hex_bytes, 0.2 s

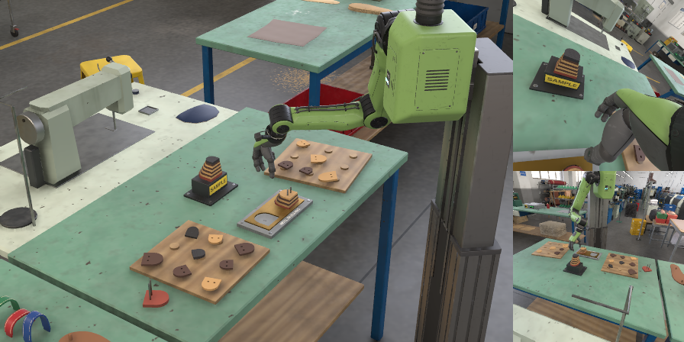R 20 1189 2091, 9 99 -12, -46 15 87, 58, tips 15 10 124, 24 83 125, 6 83 125, -10 40 66. Base. Camera 1283, 0 49 87, 100 1 0

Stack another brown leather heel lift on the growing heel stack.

6949D57EB7A3831AFC662800800800800800800800800800800800800800800800
